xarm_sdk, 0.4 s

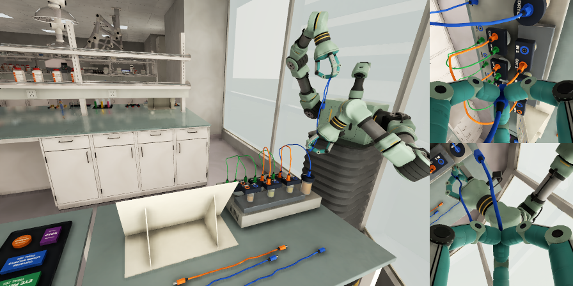R 395 60 646, -14 39 -91, -30 86 42, 0, tips 0 -9 133, 6 4 133, -6 3 133. L 445 58 328, 14 -50 -86, -30 80 -52, 8, tips 0 12 132, 9 -6 132, -12 -6 132. Base. Camera 1315 584 658, -51 -79 -33, -85 53 4
right.set_servo_cartesian([394.8, 59.7, 645.6, 155.4, -0.3, -160.6])
right.set_gripper_position(0)
right.move_thumb(0.0, -8.7, 132.8)
right.move_index(6.0, 3.7, 132.6)
right.move_middle(-5.7, 3.1, 132.9)
left.set_servo_cartesian([445.3, 57.8, 327.8, -148.9, -2.2, -160.9])
left.set_gripper_position(47)
left.move_thumb(0.0, 11.9, 131.6)
left.move_index(9.0, -5.6, 131.9)
left.move_middle(-11.5, -6.4, 131.6)
base.move(0.0, 0.0, 0.0)

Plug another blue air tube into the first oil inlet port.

right.set_servo_cartesian([394.9, 59.6, 645.7, 155.4, -0.3, -160.6])
right.set_gripper_position(77)
right.move_thumb(0.0, 8.3, 119.1)
right.move_index(-15.0, -8.7, 110.3)
right.move_middle(15.7, -9.2, 110.3)
left.set_servo_cartesian([445.4, 58.0, 327.7, -148.9, -2.2, -160.9])
left.set_gripper_position(0)
left.move_thumb(0.0, -1.8, 119.1)
left.move_index(-11.1, 5.5, 114.0)
left.move_middle(10.7, 2.2, 114.0)
base.move(-3.4, -7.9, -0.5)
